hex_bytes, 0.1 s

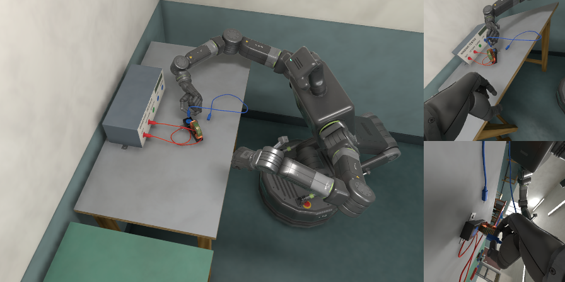R -94 1161 955, -30 42 -86, 95 8 -29, 2, tips 18 34 106, 18 57 108, 6 45 62, -10 43 56, -22 42 51. L 132 1114 674, 7 99 8, 74 0 -67, 12, tips 15 -28 124, 15 -66 126, 6 -44 74, -10 -40 66, -21 -39 60. Base. Camera 2056, 1 82 58, 100 -1 0

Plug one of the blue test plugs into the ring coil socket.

80B7FF80A800800800FFF800800800800800800800800800800800800800800800800800800800800800E06800800800800800800800800800800800800800800800800800800
